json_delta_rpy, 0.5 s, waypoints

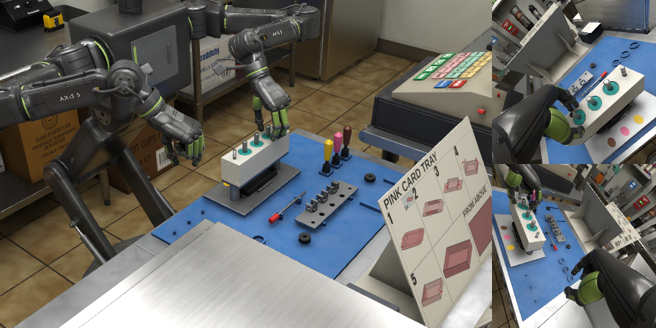R 429 -251 220, 0 1 -100, 82 57 0, 15, tips 15 26 124, 15 68 125, 6 44 74, -10 40 66, -22 39 60. L 432 53 157, 0 2 -100, -98 18 0, 38, tips 14 -20 124, 24 -73 125, 6 -73 125, -10 -42 59, -22 -40 53. Base. Camera 1179 -1021 908, -51 67 -55, 79 61 0

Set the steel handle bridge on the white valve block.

{"right": {"position": {"x": 0.1, "y": 0.2, "z": 0.0}, "thumb": {"thumb_x": 0.1, "thumb_y": -0.2, "thumb_z": -0.1}, "index": {"index_x": -0.4, "index_y": 0.2, "index_z": -0.2}, "middle": {"middle_x": 0.4, "middle_y": 0.1, "middle_z": -0.2}, "ring": {"ring_x": -0.1, "ring_y": 0.8, "ring_z": -0.7}, "little": {"little_x": 0.6, "little_y": 0.1, "little_z": -0.7}}, "left": {"position": {"x": 1.3, "y": 0.1, "z": 29.2}, "grip": 0.68, "thumb": {"thumb_x": 0.7, "thumb_y": 16.3, "thumb_z": 0.0}, "index": {"index_x": 0.0, "index_y": -17.1, "index_z": 0.0}, "middle": {"middle_x": 0.3, "middle_y": -17.8, "middle_z": 0.0}, "ring": {"ring_x": 0.0, "ring_y": 1.3, "ring_z": 5.9}, "little": {"little_x": -0.2, "little_y": 0.7, "little_z": 5.2}}}
